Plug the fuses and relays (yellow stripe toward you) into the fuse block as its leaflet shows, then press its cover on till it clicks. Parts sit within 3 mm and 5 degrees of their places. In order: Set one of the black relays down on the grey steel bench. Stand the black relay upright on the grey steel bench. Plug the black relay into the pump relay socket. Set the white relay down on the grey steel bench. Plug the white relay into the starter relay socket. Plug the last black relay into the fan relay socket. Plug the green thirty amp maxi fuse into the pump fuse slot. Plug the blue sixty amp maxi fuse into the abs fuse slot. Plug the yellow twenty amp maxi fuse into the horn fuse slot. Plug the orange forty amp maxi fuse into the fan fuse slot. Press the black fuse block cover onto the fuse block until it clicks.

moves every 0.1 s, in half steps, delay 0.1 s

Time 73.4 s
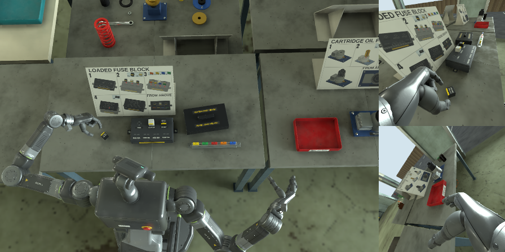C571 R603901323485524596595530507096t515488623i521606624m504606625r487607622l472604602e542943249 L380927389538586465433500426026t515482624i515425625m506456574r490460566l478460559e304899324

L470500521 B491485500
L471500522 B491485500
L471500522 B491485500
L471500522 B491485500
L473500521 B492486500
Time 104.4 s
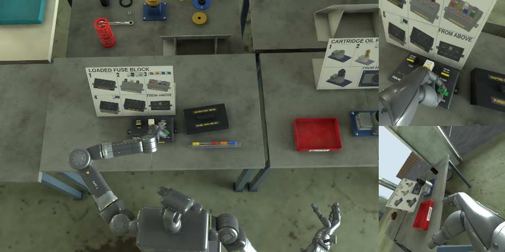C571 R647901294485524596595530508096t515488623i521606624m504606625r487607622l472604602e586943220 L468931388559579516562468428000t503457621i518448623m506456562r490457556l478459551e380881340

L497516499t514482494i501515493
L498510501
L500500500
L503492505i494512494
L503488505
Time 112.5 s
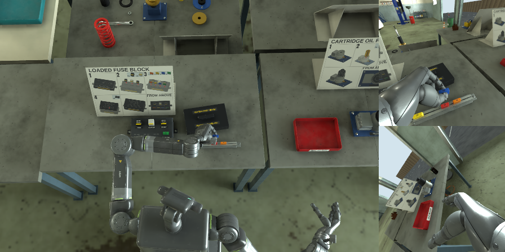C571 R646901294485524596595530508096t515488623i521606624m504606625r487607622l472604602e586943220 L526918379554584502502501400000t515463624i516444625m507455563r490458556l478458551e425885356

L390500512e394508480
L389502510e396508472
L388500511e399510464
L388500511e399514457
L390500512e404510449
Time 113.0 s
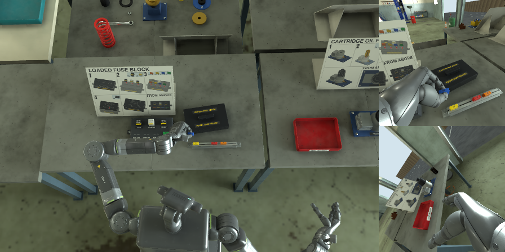C571 R647901294485524596595530508096t515488623i521606624m504606625r487607622l472604602e586943220 L496918383554584502502500400000t515463624i516444625m507455563r490458556l478458551e395888350

L390500512e407508441
L389498510e415510435
L388500511e418512428
L392500511e426512426
L397504510e439512429
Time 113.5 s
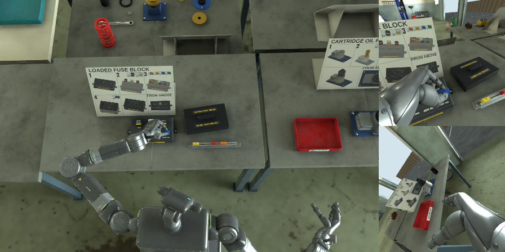C571 R647901294485524596595530508096t515488623i521606624m504606625r487607622l472604602e586943220 L466918385554584501502500400000t515463624i516444625m507455563r490458556l478458551e369891333

L407508509
L431520508
L464530506
L488526504
hold
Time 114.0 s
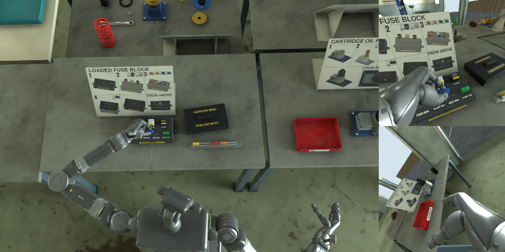C571 R646901294485524596595530508096t515488623i521606624m504606625r487607622l472604602e586943220 L448923387554584501502500400000t515463624i516444625m507455563r490458556l478458551e358895318

hold
hold
L519504501502496499500
L536508503502494499500
L533514503502496499500
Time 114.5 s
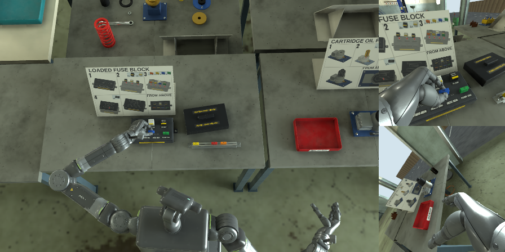C571 R646901294485524596595530508096t515488623i521606624m504606625r487607622l472604602e586943220 L451924387554584503504501400000t515463624i516444625m507455563r490458556l478458551e358896319

L520518503502496499500
L505518502
L500516500
L498516501
L499514503
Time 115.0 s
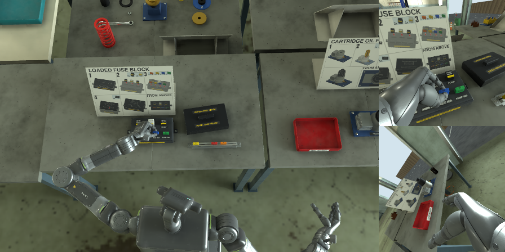C571 R647901294485524596595530508096t515488623i521606624m504606625r487607622l472604602e586943220 L455929387554584505506502400000t515463624i516444625m507455563r490458556l478458551e360898323

hold
L498506501
hold
hold
L499512503t501482493i503518492r500499500
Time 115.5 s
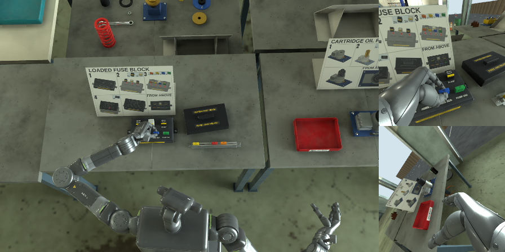C571 R647901294485524596595530508096t515488623i521606624m504606625r487607622l472604602e586943220 L455929387554584505506502400000t516463624i516444625m507455563r490458556l478458551e360899322

L499518503t502477490i505523489
L498520501t502476490
L498522501i505523489
L496526502
L498528501e500500500
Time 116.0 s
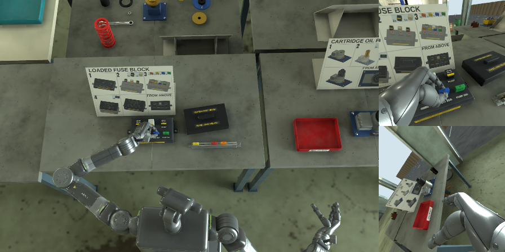C571 R647901294485524596595530508096t515488623i521606624m504606625r487607622l472604602e586943220 L455931387555583506506503400000t516462624i516445625m507455563r490457556l478458551e360899322

hold
hold
L499512503
L498504501
L498498501
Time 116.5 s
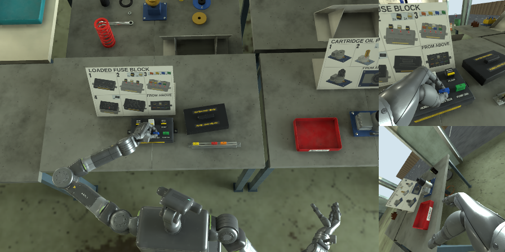C571 R647901294485524596595530508096t515488623i521606624m504606625r487607622l472604602e586943220 L455932387555583505506503400000t516463624i516445625m507455563r490457556l478458551e360899322

L498494501
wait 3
Lt501488496i502512496
L498498501t501500500i500501500
Lt500501500i500499500
L498496501t500501500i500499500
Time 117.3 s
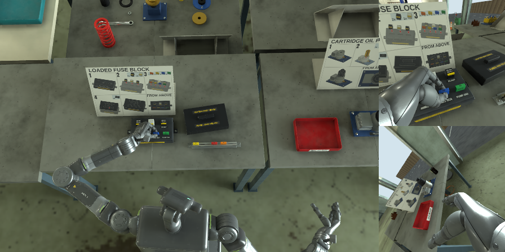C571 R647901294485524596595530508096t515488623i521606624m504606625r487607622l472604602e586943220 L455931387554584505506502400000t515463624i516444626m507455563r490457556l478458551e360898322

L499494503t500502499i500499499
L499492503t500502499i500498499
L498480501t500508500i499492500m500500502r500501502l501502502
L502466499m500501507r500502506l500501502
L518460495t500505501m500500505r500501505l500501504
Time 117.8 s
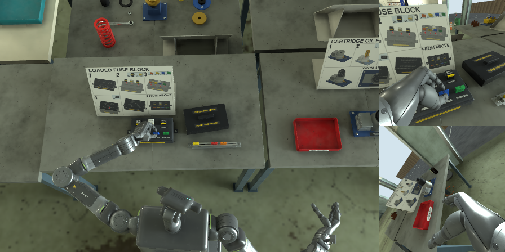C571 R647901294485524596595530508096t515488623i521606624m504606625r487607622l472604602e586943220 L455929387554584505506502400005t515468624i516440625m507455564r490457557l478458551e360897323

L537462489498502501500m500500503r500501503l500501503
L565476481m500500502r500500502l501502504
L588492473499502503500r500500502l501502503e554484562
L595500469499502503500m499500502r500500502l501501504e567482566
L597500468m499500502r500500502l500500502e574486565
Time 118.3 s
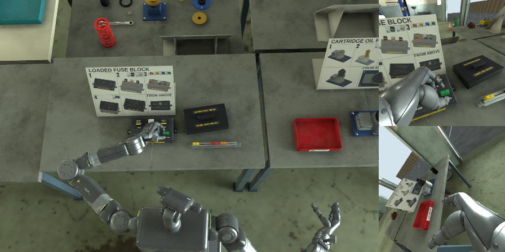C571 R646901294485524596595530507096t515488623i521606624m504606625r487607622l472604602e586943220 L468921383553584504505501400012t515473625i515434626m507456570r490459563l479461557e369893332

L595500469498502501500m500500502r500500502e581486561
L593502470m500500502l500500501
L583504473498502501500m500500502r500501501
L567512477m500500502r500501501
L540520485m500500502
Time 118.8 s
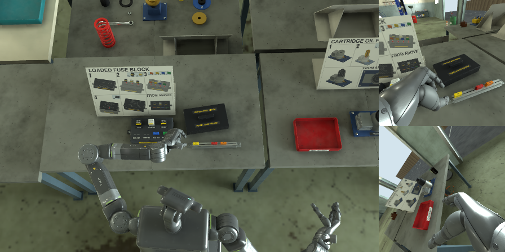C571 R647901294485524596595530507096t515488623i521606624m504606625r487607622l472604602e586943220 L494922374552585502503500400012t515473625i515434626m506456572r490459565l478461560e391890348

L513526495500500500500
L502516499
L498506501
hold
hold
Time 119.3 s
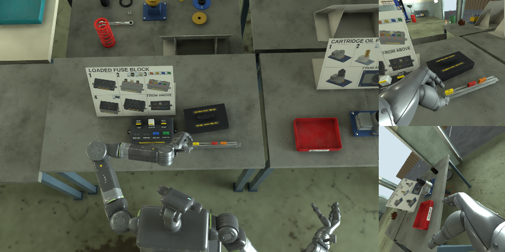C571 R647901294485524596595530508096t515488623i521606624m504606625r487607622l472604602e586943220 L500926372552585501503500400012t515473625i515434626m506457574r490460566l479461560e396893351

L509508509
L521518518e525502509
L524528519
L518532517500502500500
L510536510
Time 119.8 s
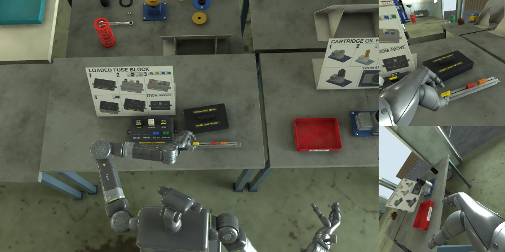C571 R647901294485524596595530508096t515488623i521606624m504606625r487607622l472604602e586943220 L505931375552586501502500400012t515473625i515434626m506457574r490460566l479461560e400894352

L502530504
L498526501
L498522501
L498512501
hold
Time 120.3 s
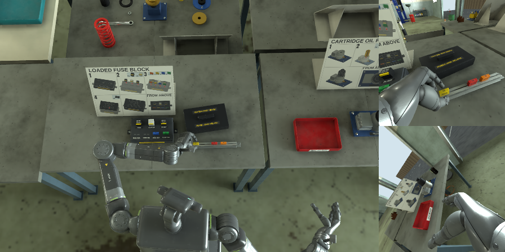C571 R647901294485524596595530508096t515488623i521606624m504606625r487607622l472604602e586943220 L505939376552586501502500400012t515473625i515434626m506456574r490460566l479461560e401899353

hold
Lt500496500i500503500
Lt500494500i500506500
hold
L498500501t500495500i501506500
Lt500495500i501506500
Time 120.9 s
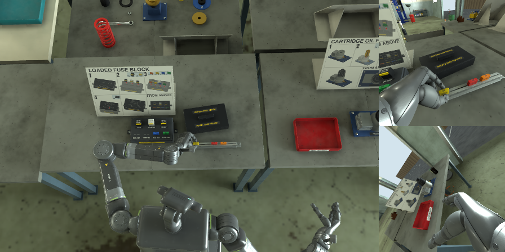C571 R647901294485524596595530508096t515488623i521606624m504606625r487607622l472604602e586943220 L505939376552586501502500400004t515467625i515440626m506456574r490460566l479461560e401900353

Lt500495500i501506500
Lt500495500i501506500
Lt500496498i500505498
Lt501490496i502511495m500500497r500499498l501499498
Lt502484494i503516493r500500497
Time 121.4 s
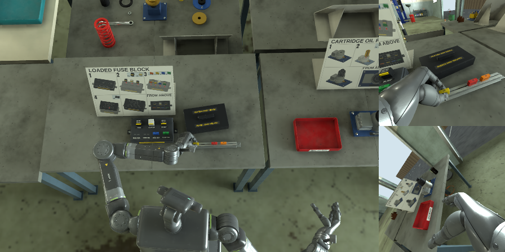C571 R647901294485524596595530508096t515488623i521606624m504606625r487607622l472604602e586943220 L505939376552586501502500400000t515464625i516444626m506456574r490460566l479461560e401900353

Lm500500497r500500497l501500497
Lm500500497r500500497l501500497
Lm500500497r500500497
Lm500500497r500500497l500500498
Lm500500497r500500497l500500498
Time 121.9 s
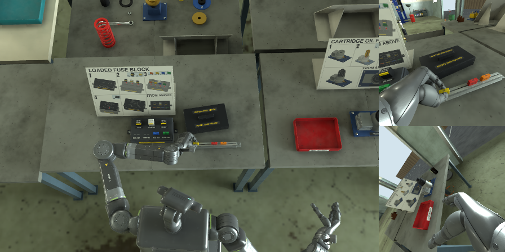C571 R647901294485524596595530508096t515488623i521606624m504606625r487607622l472604602e586943220 L505939376552586501502500400000t515463624i517444626m506456569r490460561l480461555e401900353

L498496501
L498480501m500500497r500499497l500499498
L498462501
L498444501m500500497l500499498e500460500
L494430501
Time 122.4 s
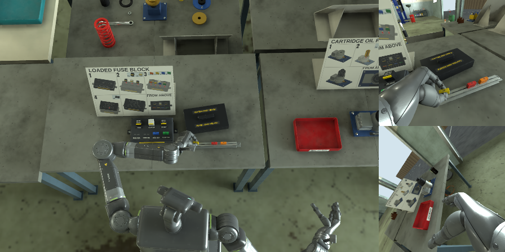C571 R647901294485524596595530508096t515488623i521606624m504606625r487607622l472604602e586943220 L505933376552586501502500400000t515463624i517445626m506456565r490459557l479460553e401898353

L472426504m500499498r499499499l500499499
L446434509
L421460513
L403486514500500500500r500498499e414498455
L397498515e410506446
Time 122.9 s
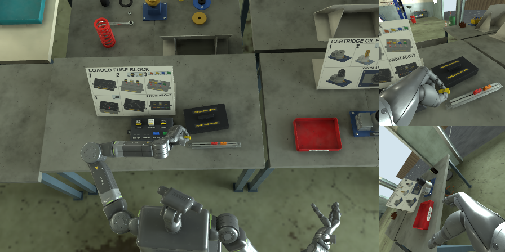C571 R647901294485524596595530508096t515488623i521606624m504606625r487607622l472604602e586943220 L492918378552586501502500400000t515463624i517445626m506455563r490458556l478459551e392889349

L399500516e417512443
L400500517e420510436
L399500516
L398498517
L399500516t503485495
